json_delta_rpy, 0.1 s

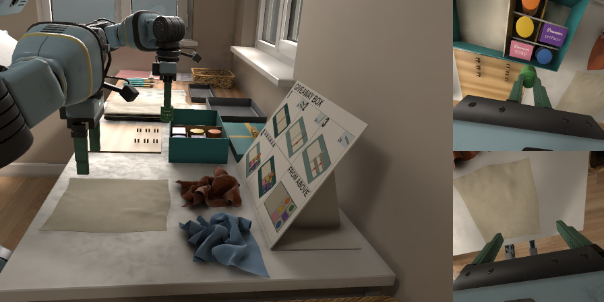R 402 -158 150, 0 0 -100, 0 -100 0, 110. L 551 254 164, 0 -1 -100, 0 -100 1, 21. Base. Camera 552 -887 444, 15 92 -35, 99 -14 7

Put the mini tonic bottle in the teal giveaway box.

{"left": {"position": {"x": 17.5, "y": -5.2, "z": 0.2}, "rotation": {"roll": 0.3, "pitch": -0.1, "yaw": -0.4}, "grip": 0.16}}
